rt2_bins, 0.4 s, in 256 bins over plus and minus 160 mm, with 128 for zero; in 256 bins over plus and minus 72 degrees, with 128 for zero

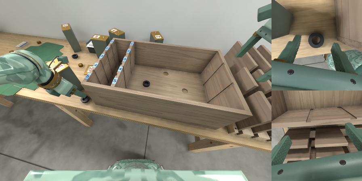R 451 -381 237, 0 1 -100, 100 -6 0, 110. L 455 270 73, 26 -17 -95, -54 -84 1, 62. Base. Head 0 54. Camera 196 0 449, 58 0 -81, 0 -100 0

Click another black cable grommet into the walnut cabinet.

0 128 128 128 128 128 128 0 126 127 95 128 128 128 110 128 128 128 128 128
